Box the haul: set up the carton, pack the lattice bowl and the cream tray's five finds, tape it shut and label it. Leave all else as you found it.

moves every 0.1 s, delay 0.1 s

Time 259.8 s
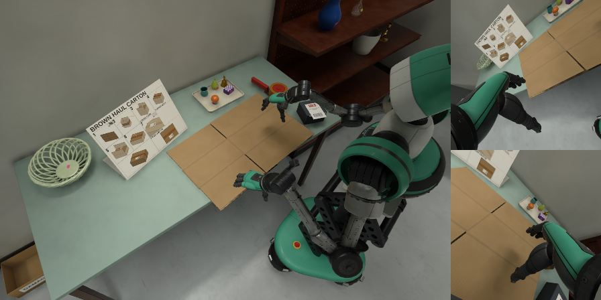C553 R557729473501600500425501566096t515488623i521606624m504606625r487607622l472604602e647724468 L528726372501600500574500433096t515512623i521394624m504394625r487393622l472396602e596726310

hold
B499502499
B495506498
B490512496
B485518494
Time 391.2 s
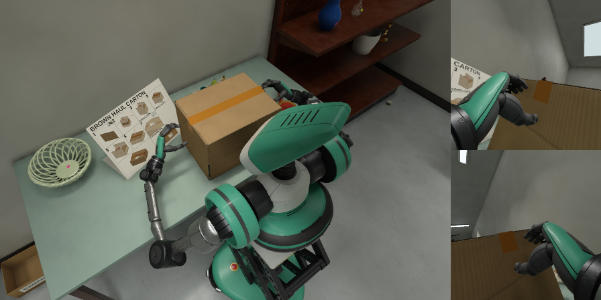C553 R552725502416502446460429559062t515509624i521585625m504585625r487586621l473588609e628740437 L453725435582502557540570441063t515493625i521416625m504415625r488413621l472411609e450747317

R499500499 L501500500500501500500
Lt500501500
hold
R498500499 L503500502
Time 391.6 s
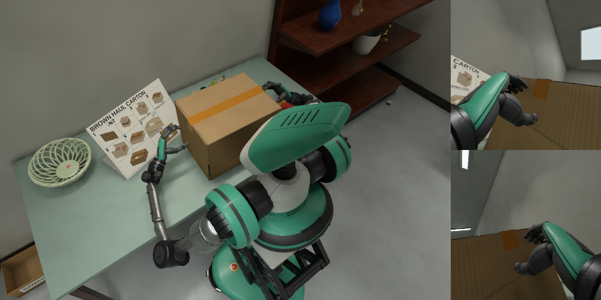C553 R552725501416500445461429559062t515509624i521585625m504585625r487586621l473588609e627741437 L453725435583500556540571442064t515493624i521414625m504413625r488413621l472411609e451748318

R493502496500499500500 L509501505e506507505
R489503493e494508497 L515501507e512512507
R487504492e492511495 L517501508e515514508
R488504493e492510494 L517501509e515513508
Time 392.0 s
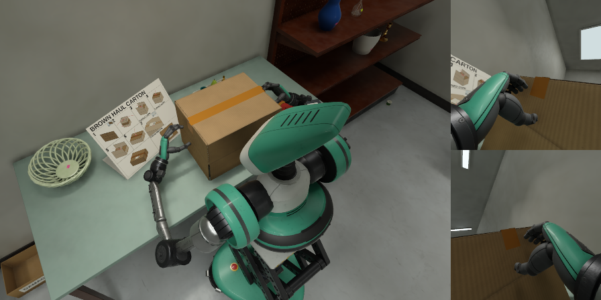C553 R550726500417500444461429559062t515509624i521585625m504585625r487586621l473588609e626742436 L457726437583500556539571441065t515493625i521414625m504413625r488413621l472411609e454750320

R488504492e493509495 L517502509e515513508
R490503493e493508496 L515501507500499500500e514511507
R494502495 L509501504e509507503
R493497495499499499500t500499500 L509496504498500499500t499498500e505503501
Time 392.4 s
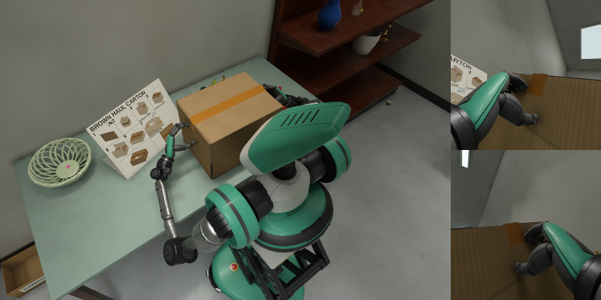C553 R546727498417500445461429559062t515509624i521586625m504585625r487586621l473588609e623746434 L462726439583500556540571441066t516495624i521414625m504414625r488413621l472411609e459755323

R493484495494499496500m500501501e503502496 L508483504494500495500e500500498
R492472494489499493500m500501501e505502493 L507472503490500492500e496496494
R489470491485499490500e507502492 L505469500486499490500t501496500e485488488
R486474489483499488500i501501501e510499493 L501473497483499488500i500498500e477478482
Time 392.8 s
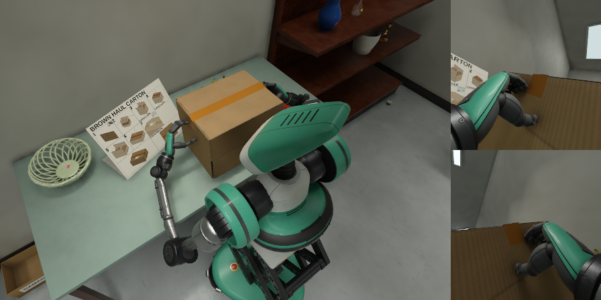C553 R546722498417499444458436564062t514508624i521585625m504584625r487586621l473588609e624746433 L461721440583500556543564436066t514495624i521415625m504414625r488413621l472411609e458754321

R482479488480499486500t502500501e511497494 L497479496481500486500t501495501m501499501e472470478
R480482487479499485500m500502502e514491497 L495482496480500485500t501494501i500498501e468461477
R479486487478499485500 L495485496479500485500e466452477
R479490487478499485500t503500500m500502501 L495489496478500485500
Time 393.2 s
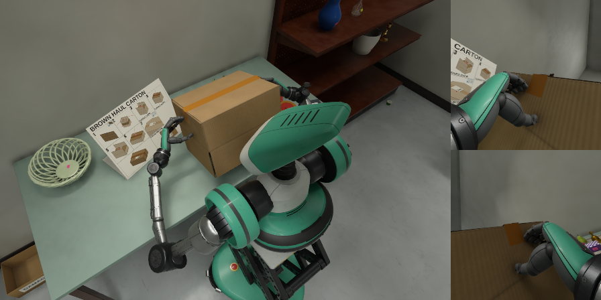C553 R542713496417500444447467578062t513508625i521585626m504585625r487586621l473588609e631742432 L457711437583500556553533422066t514495624i521414626m504413625r488413621l472411609e444737310

R478494486478498485500t504500500 L495494496478500485500t501496500i500498500l500499500
R478498486478498485500t504500500 L495498495478500485500t501494500i500501500m500502500
R478503485477499485500m500502501 L495503494478500485500t501490500i500504500m500503500
R478506484477499485500 L495506494477500485500t501487500i500507500m500505500
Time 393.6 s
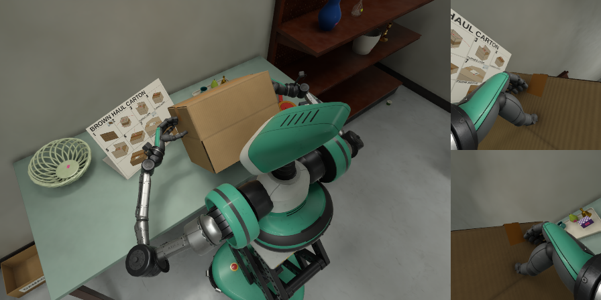C553 R536711494417500444444503583062t514509624i521586626m504585625r487586621l473588609e640729435 L451709435582500557557497418066t515493624i521413626m504412625r488413621l473411609e436717303

R478508484478498485500t504499500i500501499e512456514 L495508493477500485500t501488500i500506500
R478508483478498485500t504499501e508456515 L495509492478500485500t501489500m500504500
R479508482477499484500t504499501 L496510491478500484500t501491500i500505500m500502500
R480509480477499484500t504499501i500499500 L497511490477500484500t501493500m500501500
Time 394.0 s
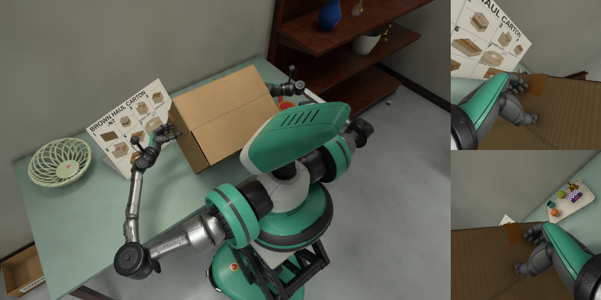C553 R531714491418500443447534578062t514509624i521586625m504585625r487586621l473588609e643717439 L447712431582500557554466423063t514492624i521413626m504415625r488413621l473411609e434708301

R482509479477499484500 L499510489476500485500t501495500i500503500m500500501
R484510478477500484500m499503502 L500510488477500485500t501497500
R485510476477500484500t504499500 L501510487477500485500
R486510475478500484500 L503511485478500485500t500498500i500502500
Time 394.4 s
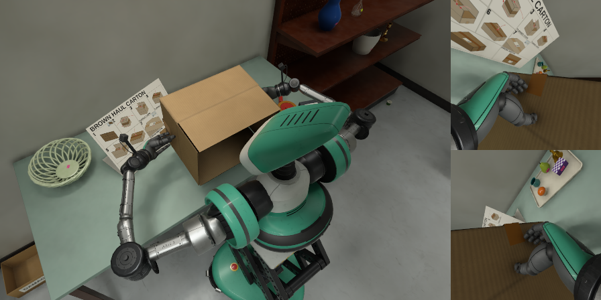C553 R526718486418500443457566562062t515508625i521585625m504585625r487586621l473588609e642709443 L442716426582500558543434439063t515492624i521413625m504415625r488413621l473411609e434703300

R487511473478499485500 L504511483478501485500t500499500m500499500
R488511472477499485500m500503501 L504512483478501485500
R488512472477499485500 L504511483478501484500
R488511474477499485500t504497500 L505512484478501484500
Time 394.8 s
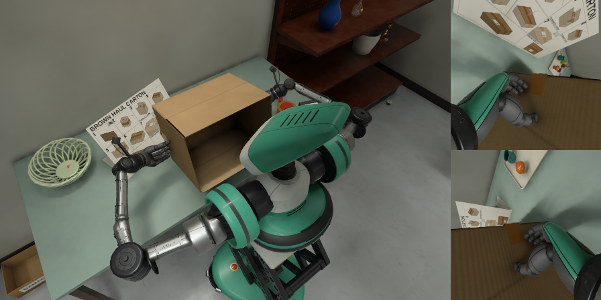C553 R524723478418500443473588538061t515509624i521585625m504586625r487586621l473588609e639710446 L440721418581500558527411463063t515492624i521413625m504414625r488413621l473411609e434702299

R489512475477499485500 L505512484478501484500i500502500
R489512475477499484500t503496501m500502502 L505512485478501484500
R489513476477500484500 L505512487478501484500t499500500i500502500
R490511480480500487500t502496501 L506511491482502486500
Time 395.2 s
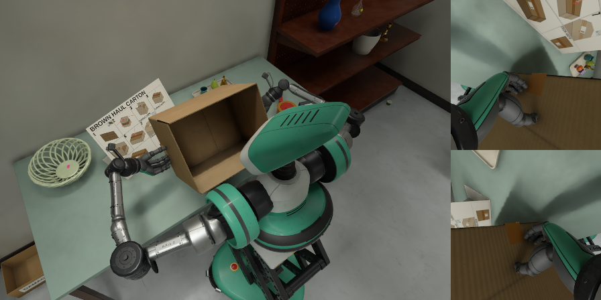C553 R522728471418500442494599510061t516510624i521585625m504586625r487586621l473588609e634714449 L438726411581500559507401491063t516492624i521412625m504414625r488413621l473411609e434703300

R492506486488499493500t502496500 L507507497490502492500
R493501491 Lt499500501
Rt501496499
hold
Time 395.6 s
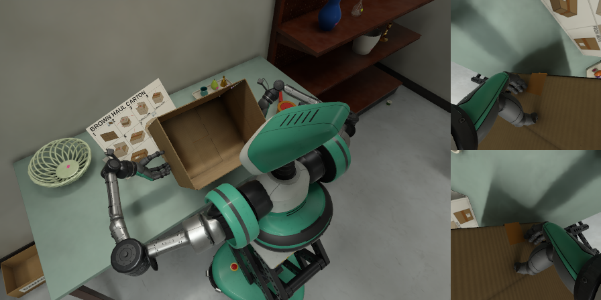C553 R521731467418501442506600492061t516509625i521585625m504585625r487586621l473588609e630717451 L437730407581500559494401508063t516492624i521412625m504414624r488413621l473411609e433705303

R493499493499500500500t501495500 L509499503499501499500
R492505491493500496500t501495500 L508506502493501495500
R492514489485500491500t500495500 L508515499486501490500
R491523489480500488500 L507523499482502486500e496512519
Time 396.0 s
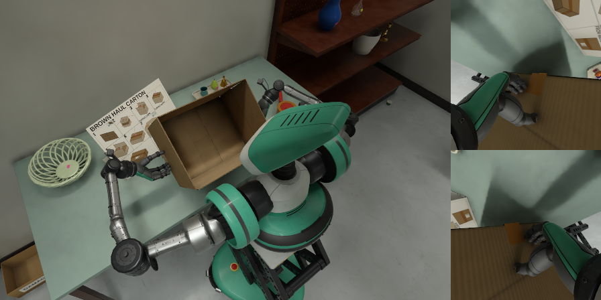C553 R521733467418501442510599487062t516509624i521585625m504585625r487586621l473588609e628718452 L437731406581500559490401514063t516492624i521413625m504415625r488413621l473411609e432706305

R491527491479500487500 L508528501480502485500
R492529493479500487500t500495500 L508529503481501486500
R493530493479500487500m501502501 L509531504481501486500
R493530493482501489500 L509531504483501487500
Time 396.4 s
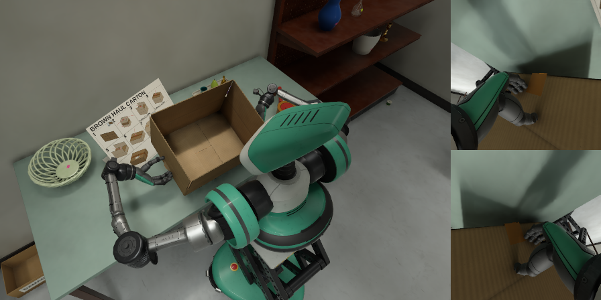C553 R521743466419501442526590465063t516508624i521585625m504587625r487586621l473588609e622722453 L437741405581501559474410536063t516492625i521413625m504415625r488413621l473411609e431710311

R493529494485501491500 L509530505486501489500
R493529495488501492500m500501502 L509528505489501491500
R493526495489500494500t499496500 L507526504491501492500
R504511503496500499500 L495513497497501497500
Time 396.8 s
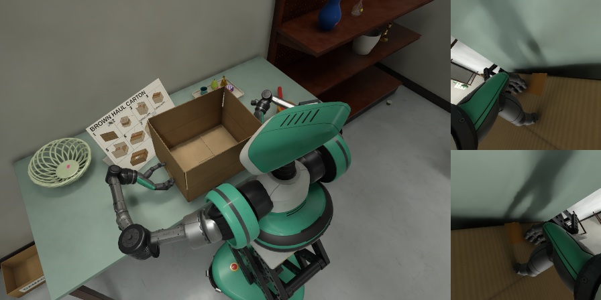C553 R521755465419501442539576447064t516507624i521585625m504587625r487586621l473588609e616727454 L437753405581501559462424553063t516492625i521413625m504415625r488413621l473411609e431717318

R519490513505501504500t498498500 L480495488505501503500
R527469518515502510500t499502500m501501501 L474473483515501511500t498501500i500500501
R524455515521501515500t500504500m500498499 L477457484522501515500i500499500
R516447511526500518500e534471494 L484447489526500518500
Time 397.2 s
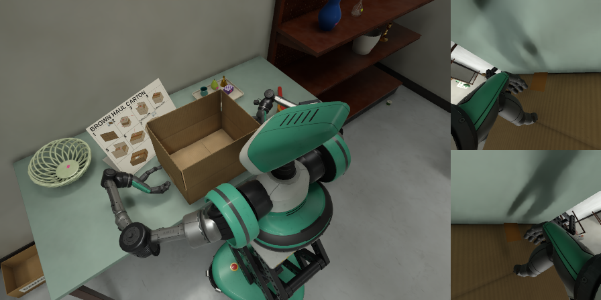C553 R527751470418500442533582453066t515505624i521585625m504587627r487586621l473588609e623723452 L430751401582500558467418546063t515492625i521414626m504414625r488413621l473411609e431714315

R512445510527500519500e532470493 L486445492527500519500
R510447510528498519500e527472492 L488447494527502520500
R508451509528496518500 L489450495526504521500
R506456507529493516500 L491456497524507522500
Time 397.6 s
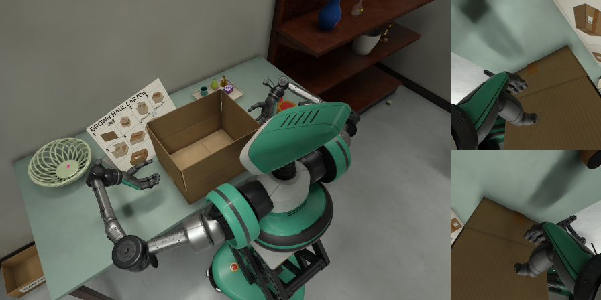C553 R532730474419501441510599488063t515508624i521585625m504585626r487586621l473588609e634712450 L425730398583501557492401513064t515493625i521413625m504414625r488413621l473411609e433703303

R503463505530490514500 L493463499523510523500
R500468505531487512500 L495469501521513525500
R498472505531485510500 L497472503520515526500
R497474503532484509500 L499475504519516527500
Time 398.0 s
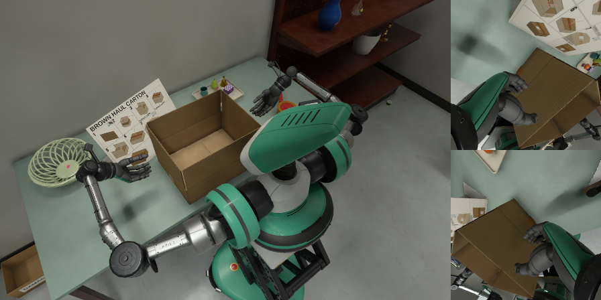C553 R533717476426511433492597525063t515508624i521585625m504585626r487586621l473588609e635708449 L422717397587511548521403484064t515493625i521413625m504414625r488413621l473411609e433700300

R497475502532484508500 L499475504519516527500
R498475501532484509500 L500475503519516527500
R498475501532484509500 L500474502519516527500
R498475501533484509500 L500474502519516528500
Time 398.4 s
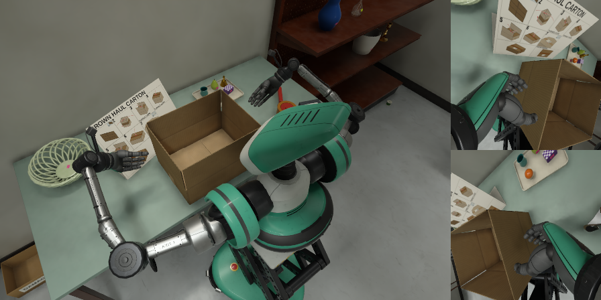C553 R533708477440533428471575559063t515508624i521585625m504585626r487586621l473588609e633708451 L422708398588534533546425453064t515493625i521413625m504414625r488413621l473411609e433699300

R497475500533484508500 L500474502519516528500
R498475500532484509500 L501475502519517527500
R498475499532484509500 L501476502519517527500
R498475499532484509500e502495500 L501476502520516527500
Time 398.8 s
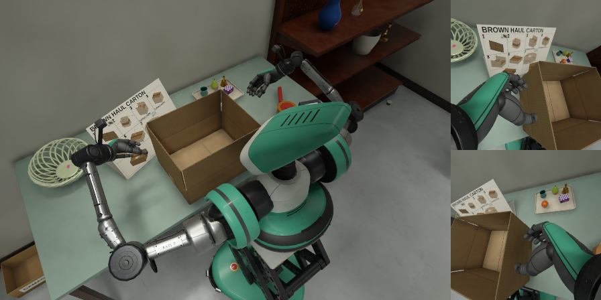C553 R532698478451561438445534576063t515508624i521585625m504585626r487586621l473588609e632707452 L421698399575561526554466423064t515493625i521413625m504414625r488413621l473411609e434697299

R498476499533484509500 L501476501520516528500
R499476499533484509500 L502476500519516528500
R499477499532484509500 L502476500519516527500
R499484499522489506500 L501483501513511518500
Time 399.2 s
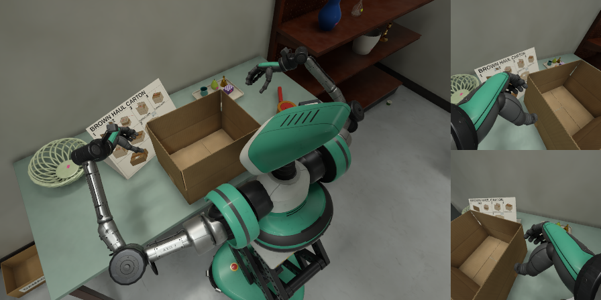C553 R531690478454577456429497570063t515508624i521585625m504585626r487586621l473588609e632706452 L421690400557577529543503410064t515493625i521413625m504414625r488413621l473411609e435695296

R500493500 L500492500506505508500
hold
R500500500
L500500500
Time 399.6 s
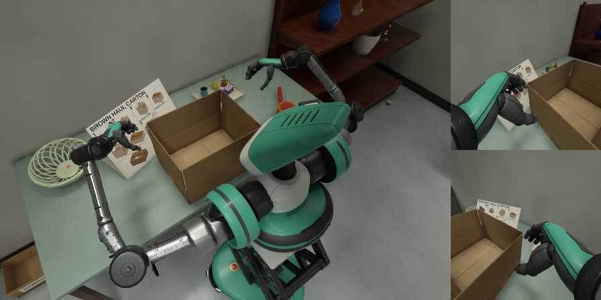C553 R531686479453582467423480560063t515508624i521585625m504585626r487586621l473588609e632706452 L421686400547582533531520407064t515493625i521413625m504414625r488413621l473411609e436694295

R500498499 L500498500e500497498
R501492499e497498500 L501493499e501493499
R501484499501500501500e495493500 L501484499501500501500e501488499
R501477498e493488500 L501477498e500486502
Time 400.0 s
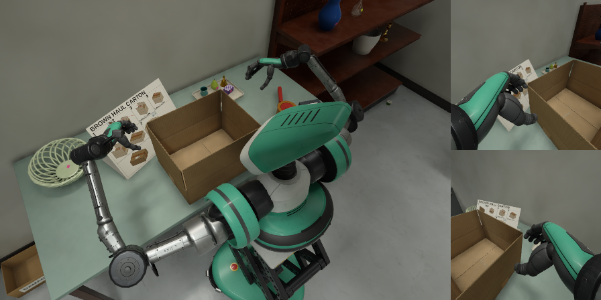C553 R531685478453582467423481561063t515508624i521585625m504585626r487586621l473588609e631705453 L421685400547582533532520407064t515493625i521413625m504414625r488413621l473411609e436693295

R501472498e492482501 L501471499e498486507
R501474499e492481500 L501474499e498487508
R500477501e494481499 L500477500e499487507
R499477501e495480498 L499477500e499485507
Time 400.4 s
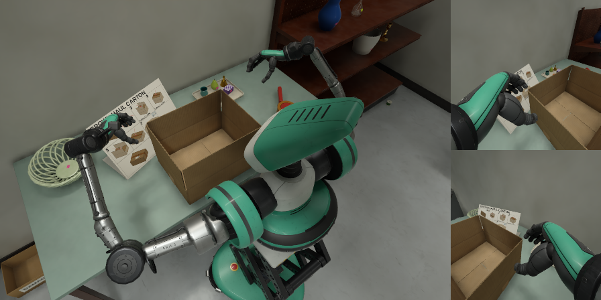C553 R532675478453582468423479560063t515508624i521585625m504585626r487586621l473588609e629700453 L421675399546582534531521407064t515493625i521413625m504414625r488413621l473411609e435687297

R500478501e496479498 L499478501e500484506
R500478500e496480498 L500479501e500485506
R500479500e496480498 L500479500e500485506
R500479500e496480498 L500479500e500486507
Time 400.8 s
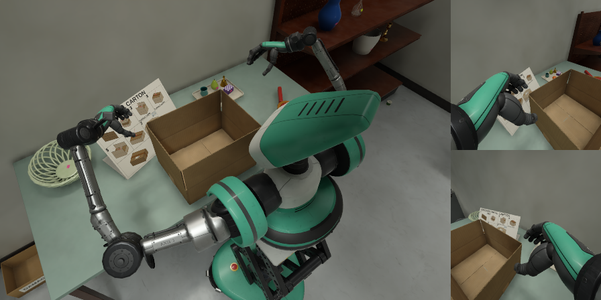C553 R532665478453582467423479560063t515508624i521585625m504585626r487586621l473588609e626690452 L421665400546582534531521407064t515493625i521413625m504414625r488413621l473411609e435680300

R499480501e496481498 L500480501500500499500e500487508
R499484501e496483498 L499484501e501488507
R499491501499500499500e497488497 L499490501e501492505
Re498495498 L499497501499500500500e501498504
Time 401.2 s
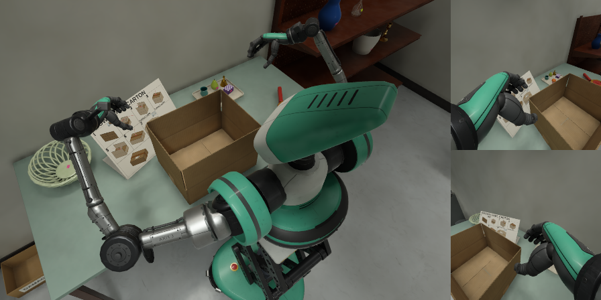C553 R531658478453582467423479560063t515508624i521585625m504585626r487586621l473588609e625684451 L421658400547582534532520407064t515493625i521413625m504414625r488413621l473411609e435676302

L500501501e500502504
hold
hold
hold
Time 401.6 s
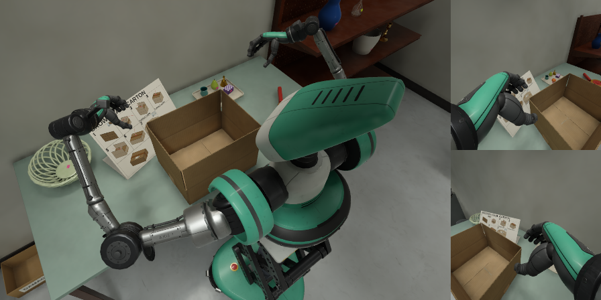C553 R531658478453582467423481561063t515508624i521585625m504585626r487586621l473588609e625683451 L421658400547582533532519407064t515493625i521413625m504414625r488413621l473411609e435676304

R497505502501505496500t500501500i500499500r500499500l500499500 L511506516496498503500t500499499i500501500m500501500r500501500l500500499
R493512505502511492500t500502500i500498500m500498499l500498500 L523513533492496505500t500497500i500503500r500502500l500502500
R491516507503514490500t500505500i500497500 L530517544490495507500t500499500i500502500l500499500
R491517509503514489500t500503500i500498500m500498500r500498500 L530517545490494507500t500495500i500503500m500502500r500502500l499499499
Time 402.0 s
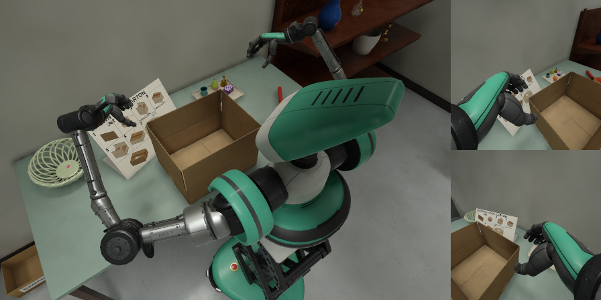C553 R530660479456585471426484565061t515508624i521584625m504585625r487585621l473586610e624682451 L424660406544585530533516407062t515492624i521414625m504414625r488414621l473414610e434676308

R491516508502514489500t500505500i500497500l500499500 L530517545491494507500t500491500i500505500m500503500
R490516506502514489500t500501500i500499500m500498500r500498500 L530518544491494507500t500498500i500502500m500501500l499500499
R490516505503514489500l500499500 L529518543491495507500t500502500m500501500r500501500l499499499
R490516506503513489500i500499500m500498500r500498500l500499500 L529518543490495507500t500503500m500501500r500502500l499498499
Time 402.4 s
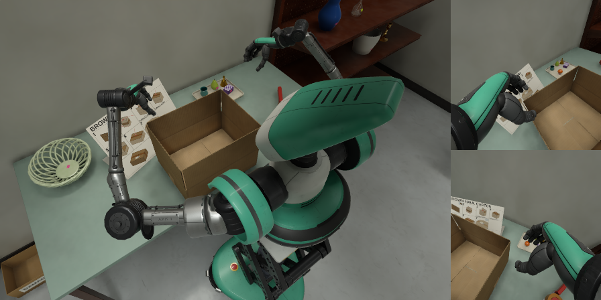C553 R526668483466592482440493579054t515513624i521581625m504582625r487583621l473585610e620679454 L437669425532593519540505408053t515486624i521419625m504417625r488416621l473417611e433677329

R490517507503513489500l500499500 L529518544490494507500l499497499
R490517508503514489500t500501500i500498500m500498500r500498500 L530518544490494507500i500501500m500502500l499494498
R490517507503514489500t500504500i500498500m500499500l500498500 L530518544491494507500l499498498
R490516507502514490500t500502500m500498500r500498500l500499500 L529518543491495507500t500499500m500502500r500502500l499494498
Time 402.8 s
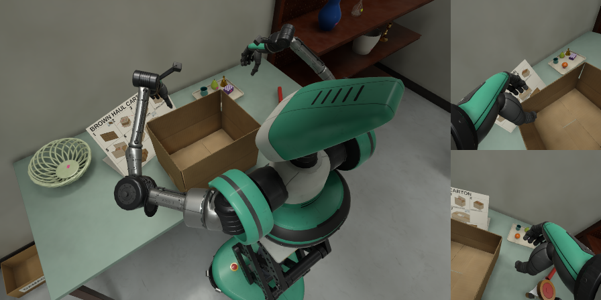C553 R523674486477597491453497588053t515513624i521580625m504581625r487581621l473584610e614679455 L447676440523597509546497411055t515488624i521418625m504418625r488417621l473418611e436675344

R490517507502514489500t500504500i500498500m500499500l500498500 L529519543491495507500t500495500i500502500m500501500l500501499
R490517507503514489500t500508499i500495500m500497500r500498500l500498500 L529519544490495507500t500498500m500501500l500499499
R490517507503513489500t500501500i500499500m500499500 L530519544490494507500t500496500i500503500m500501500l500504500
R491516506502512490500m500499500 L528518541491495507500t500501500i500501500
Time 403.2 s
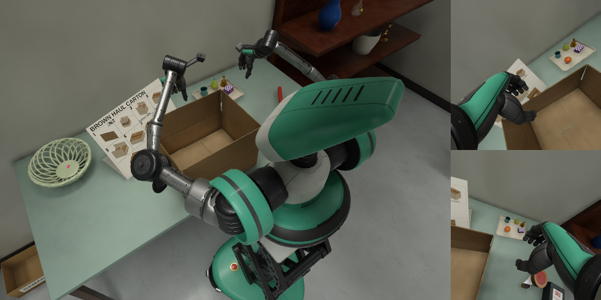C553 R520681489490599497471500596045t516518624i521577625m504579625r487579621l473581610e604678458 L458683457514599497552490415050t515485624i521420625m504419625r488419621l473416609e445671364

R494510504502508493500 L519512526495497505500
L507505510i500499500
L500500500500499500500
R500499498500500500500
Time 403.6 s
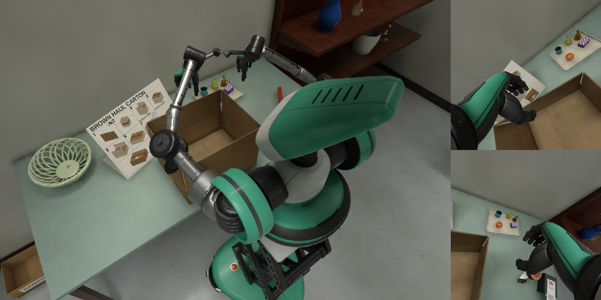C553 R518686492500600500482500598046t515517624i521578625m504578625r487579621l473581610e598677458 L465688468507599488557486419050t515486624i521421625m504420625r488419621l472418609e456668376

hold
hold
hold
hold
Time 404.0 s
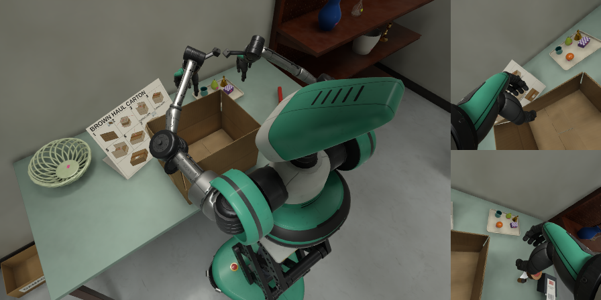C553 R518686491500600500482500598046t515517624i521578625m504578625r487579621l473581610e598677458 L465688468508599489558486419051t515486624i521421625m504420625r488419621l472418609e456668376

R500499500 L499500500
hold
hold
hold
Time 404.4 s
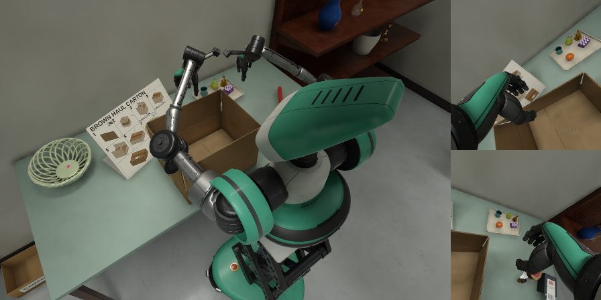C553 R518686491500600500482500598046t515517624i521578625m504578625r487579621l473581610e598677458 L465688468508599489558486419051t515486624i521421625m504420625r488419621l472418609e456668376

B500502500
B500506500
B501512500
B501519500
B501526500
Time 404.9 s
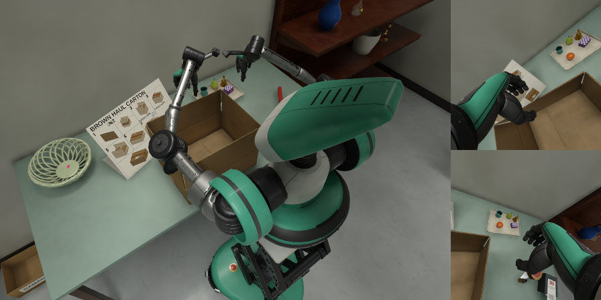C553 R516686491499600500482500598046t515517624i521578625m504578625r487579621l473581610e596677457 L464688467507599488558486419051t515486624i521421625m504420625r488419621l472418609e454668375

B502533500
B503539500
B503545500
B502550500
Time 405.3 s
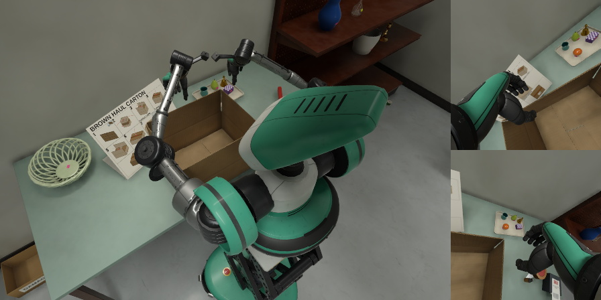C553 R504686483500600500482500598046t515517624i521578625m504578625r487579621l473581610e581677448 L451688459508599488558486419051t515486624i521421625m504420625r488419621l472418609e440668366

B503555501
B503560501
B503564500
B503567500
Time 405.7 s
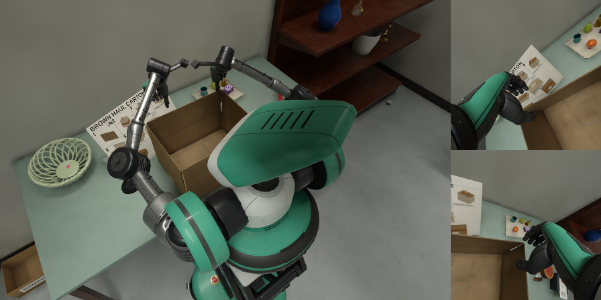C553 R487686472500600500482500598046t515517624i521578625m504578625r487579621l473581610e567677439 L435688449508599488558486420051t515486624i521421625m504420625r488419621l472418609e426668357

B504569500
B504572500
B504573500
B504574501
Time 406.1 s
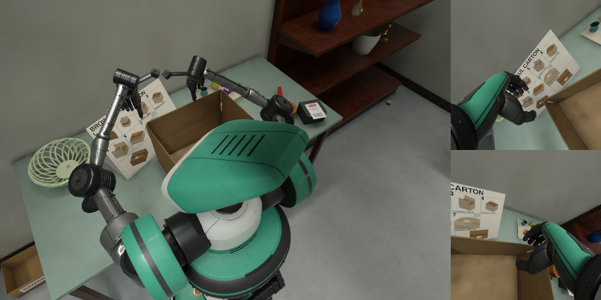C553 R461686456500600500482500598046t515517624i521578625m504578625r487579621l473581610e538677420 L408688432508599488558486420051t515486624i521421625m504420625r488419621l472418609e396668338

B504574501
B504574500
B504572500
B504570500
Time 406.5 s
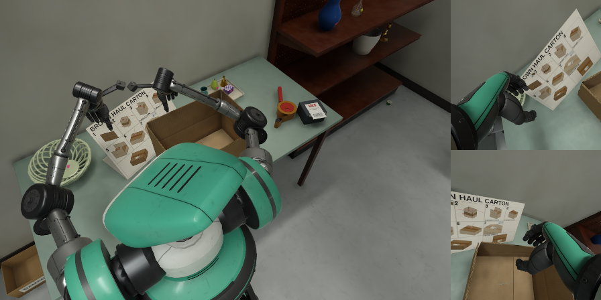C553 R438686442500600500481500598046t515517624i521578625m504578625r487579621l473581610e519677409 L386688418508599489558486420051t515486624i521421625m504420625r488419621l472418609e377668326

B503568500
B503565500
B503561501
B503556501
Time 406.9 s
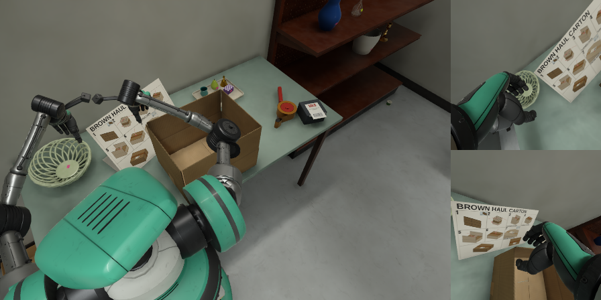C553 R415686427500600500481500598046t515517624i521578625m504578625r487579621l473581610e496677394 L363688404508599489558486420051t515486624i521421625m504420625r488419621l472418609e354668312

B503551500
B503546500
B503541500
B502534500
